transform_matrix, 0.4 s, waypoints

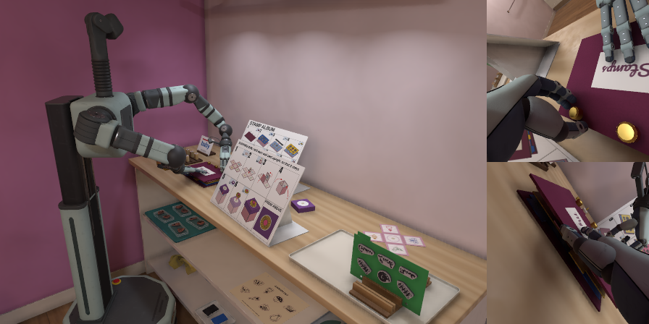R 345 201 3, 14 14 -98, 66 72 20, 41, tips 57 74 73, 29 123 78, 5 132 82, -20 125 78. L 509 262 49, 0 0 -100, -1 100 0, 29, tips 12 -18 105, 20 -60 105, 5 -60 105, -8 -34 56. Base. Camera 556 -1409 690, 3 94 -34, 100 -3 0
right matrix: -0.736 0.662 0.141 0.345 0.677 0.723 0.141 0.201 -0.009 0.199 -0.980 0.003; gripper: 0.041; thumb: 0.057 0.074 0.073; index: 0.029 0.123 0.078; middle: 0.005 0.132 0.082; ring: -0.020 0.125 0.078
left matrix: -1.000 -0.012 -0.004 0.509 -0.012 1.000 0.002 0.262 0.004 0.002 -1.000 0.049; gripper: 0.029; thumb: 0.012 -0.018 0.105; index: 0.020 -0.060 0.105; middle: 0.005 -0.060 0.105; ring: -0.008 -0.034 0.056
base: 0.000 0.000 0.000

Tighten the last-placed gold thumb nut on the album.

right matrix: -0.738 0.664 0.122 0.344 0.675 0.728 0.122 0.199 -0.008 0.173 -0.985 -0.003; gripper: 0.026; thumb: 0.058 0.074 0.073; index: 0.028 0.123 0.078; middle: 0.006 0.122 0.094; ring: -0.019 0.125 0.078
left matrix: -1.000 -0.008 -0.004 0.509 -0.008 1.000 0.001 0.262 0.004 0.001 -1.000 0.048; gripper: 0.014; thumb: 0.013 -0.030 0.105; index: 0.018 -0.055 0.106; middle: 0.003 -0.056 0.106
